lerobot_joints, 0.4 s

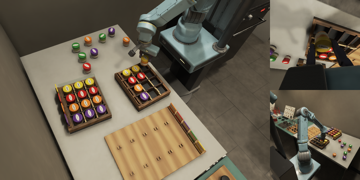R joints -50 35 -54 128 35 46 102, 445 56 117, 1 0 -100, -48 88 -1, 41. Torso joints 531. Base. Camera 914 581 861, -36 -41 -84, -83 55 9
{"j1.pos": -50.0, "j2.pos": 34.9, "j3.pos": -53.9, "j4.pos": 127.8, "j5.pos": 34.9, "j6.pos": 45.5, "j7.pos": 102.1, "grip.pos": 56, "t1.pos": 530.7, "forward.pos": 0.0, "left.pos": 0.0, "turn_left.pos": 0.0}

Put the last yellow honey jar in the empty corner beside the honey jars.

{"j1.pos": -47.3, "j2.pos": 37.6, "j3.pos": -50.1, "j4.pos": 128.9, "j5.pos": 40.8, "j6.pos": 41.5, "j7.pos": 99.3, "grip.pos": 43, "t1.pos": 530.7, "forward.pos": 0.0, "left.pos": -0.1, "turn_left.pos": 0.0}
